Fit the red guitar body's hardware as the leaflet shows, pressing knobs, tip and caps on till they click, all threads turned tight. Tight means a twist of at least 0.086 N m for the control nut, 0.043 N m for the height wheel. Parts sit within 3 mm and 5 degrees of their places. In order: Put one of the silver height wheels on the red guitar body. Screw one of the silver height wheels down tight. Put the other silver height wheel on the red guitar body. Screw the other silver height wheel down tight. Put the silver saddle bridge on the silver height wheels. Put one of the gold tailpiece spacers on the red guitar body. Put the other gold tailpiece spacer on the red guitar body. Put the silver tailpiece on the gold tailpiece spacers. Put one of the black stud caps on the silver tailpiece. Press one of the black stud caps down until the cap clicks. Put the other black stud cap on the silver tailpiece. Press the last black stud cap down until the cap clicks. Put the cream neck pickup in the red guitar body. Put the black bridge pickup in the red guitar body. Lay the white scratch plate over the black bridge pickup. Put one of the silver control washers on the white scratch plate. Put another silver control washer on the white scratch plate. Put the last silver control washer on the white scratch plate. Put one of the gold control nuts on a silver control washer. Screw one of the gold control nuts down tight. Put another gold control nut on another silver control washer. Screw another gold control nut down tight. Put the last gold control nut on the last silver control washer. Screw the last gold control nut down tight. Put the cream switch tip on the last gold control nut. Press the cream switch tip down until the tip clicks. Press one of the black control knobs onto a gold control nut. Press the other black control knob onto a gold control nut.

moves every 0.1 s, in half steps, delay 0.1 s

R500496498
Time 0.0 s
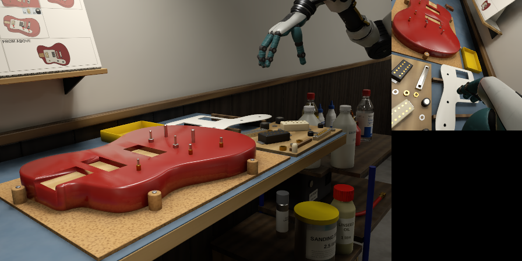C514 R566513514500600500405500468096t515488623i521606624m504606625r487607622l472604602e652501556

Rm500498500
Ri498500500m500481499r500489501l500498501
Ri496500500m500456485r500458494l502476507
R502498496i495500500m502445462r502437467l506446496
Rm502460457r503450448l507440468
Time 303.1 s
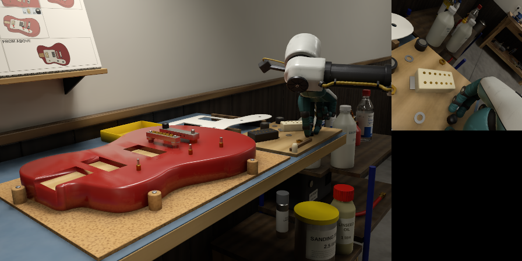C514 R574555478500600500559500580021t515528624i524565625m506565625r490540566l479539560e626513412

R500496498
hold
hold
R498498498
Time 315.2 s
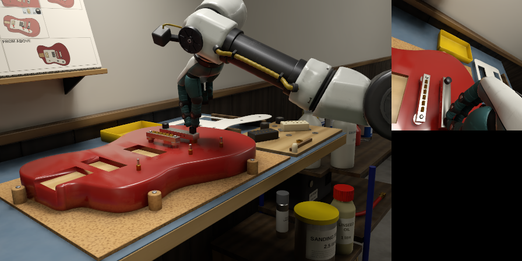C514 R500536435500600500460500592000t515540624i523551626m506551626r490540566l479539560e571519371

R500506496t501507498i499495499m500496498r500501498l500500498
R500510496t501506498i499496499m500497498r500500497
R500512496t500504499m500497499r500500497l500500497
R502516496t500505498m500499499r500500497
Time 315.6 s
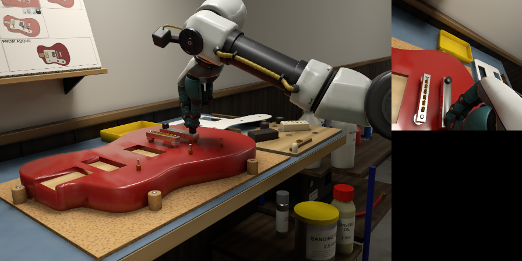C514 R500536435500600501460499592000t515541624i523550626m506549624r490540564l479540558e572519371

R502520496t501509497i499496498m500497499r500500497l500500498
R501524494t501511497i499495498r500500497l501501498
R501526494t501511496m499497499r500500497l501501498
R498498500500500500500l501501498
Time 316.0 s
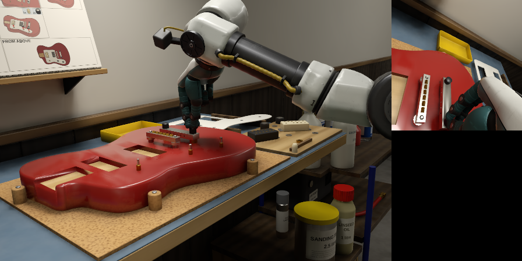C514 R500537435498600502460498592000t515541624i524550625m506548624r490540561l479540555e572520371

Ri498494498m499496499r500501497l500500498
Rl500500498
Rm500497498
Ri499495498r499501499l500501499
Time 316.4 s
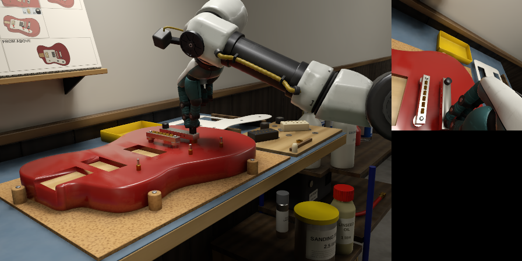C514 R500537435498600502460498592000t515542624i523549625m505547624r490541557l479541552e572520371

Rl500501499
R500498498i499497499m500498499
R500492498t500501499i501505501m501505501r500500501l501499501
R502484500498500498500t500485501i500518501m501519502r500499504l501499504
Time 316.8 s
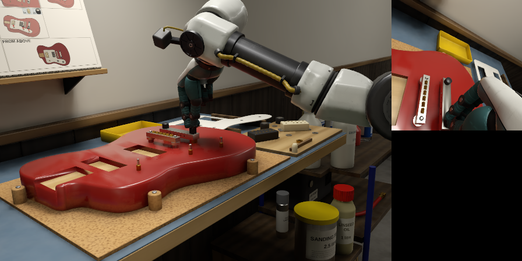C514 R500537435499600501460498592000t515542624i524550626m506549624r490541557l478541552e572519371

R507476505498502498500t500474501i500522500m501523501r500499508l501498507
R517474512498504498500t500476501i501523499m500523500r500499507
R528476522498506498500i499515499m500514500l500499504
R540478533500506500500r500500502
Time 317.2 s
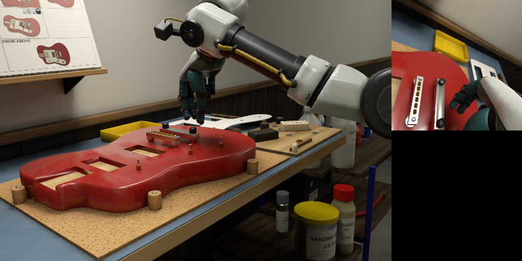C514 R503532438500600500463500593044t515517625i525576626m506576625r490540565l479539559e572519375

R553482545500508500500
R566486554500510500500
R577486566500512500500
R584488573500514500500
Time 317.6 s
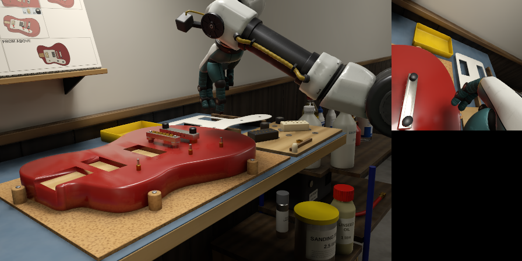C514 R516530449500600500469500595048t515515625i523578626m507578625r490540566l479539560e582521387

R586492573500514500500
R586494573500514500500
R586496573500514500500
R584496573500512500500
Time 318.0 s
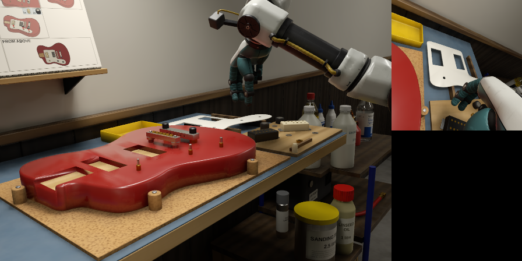C514 R534529465500600500479500598048t515515625i523578626m507578625r490540566l479539560e601518405

R578496568500512498500
R571498561502512500500
R564502554502510500500
R560506552500510500500
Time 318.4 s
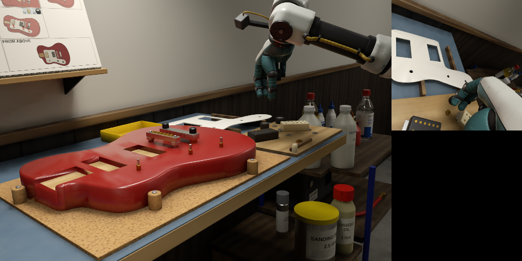C514 R548530477500600500486500599048t515515625i523578626m507578625r490540566l479539560e617511417

R555508547500510500500
R549512542500508500500
R544514538500506500500
R540516535500506500500
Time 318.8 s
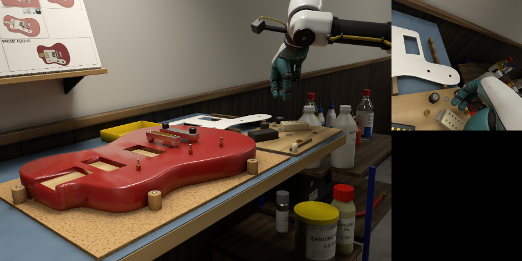C514 R560533487500600499492500600048t515515625i523578626m507578625r490540566l479539560e635495428

R535520530500508500500
R529524526
R524530521502506498500
R520530517502506500500
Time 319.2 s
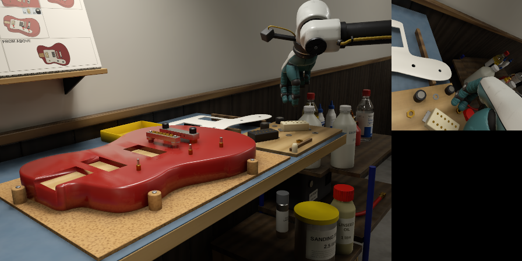C514 R567539494500600500497500600048t515515625i523578626m507578625r490540566l479539560e639490429

R513536510500506500500
R509536507
R504530500500504500500
R502520498
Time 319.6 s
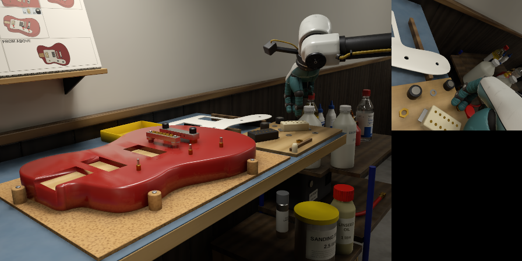C514 R569546495500600499500501600048t515515625i523578626m507578625r490540566l479539560e638496426

R498510498
hold
hold
hold
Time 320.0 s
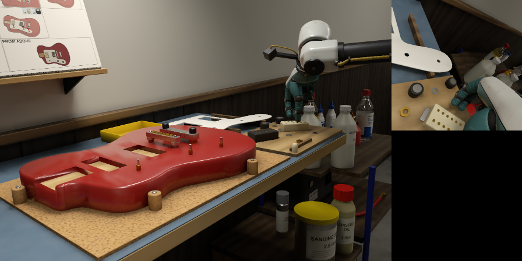C514 R569548495500600500501500600048t515515625i523578626m507578625r490540566l479539560e637497425

R500498498
R500502498
R500504498
R499504496500498500500
R499504496
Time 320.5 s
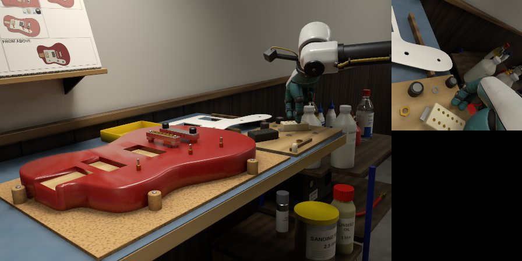C514 R569549495500600500501500600048t515515625i523578626m507578625r490540566l479539560e637498425

R499506496
R498506498
R498504500
R498504500
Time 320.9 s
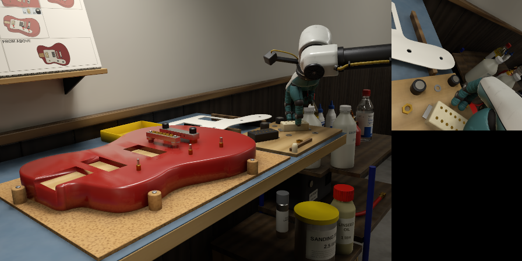C514 R569551495500600499500501600048t515515625i523578626m507578625r490540566l479539560e636499424

R500506498
R500504498
hold
R498498498
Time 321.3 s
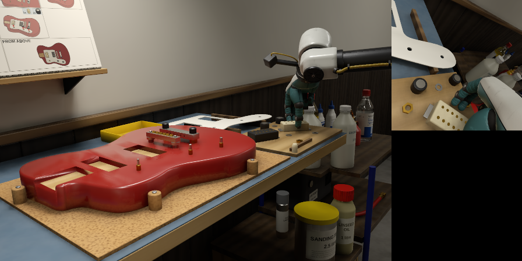C514 R569552495500600500500500600048t515515625i523578626m507578625r490540566l479539560e636500423

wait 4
R498496498
hold
hold
hold
Rt500506500i500494500m500495500
hold
Rt500506500i500494500m500495500
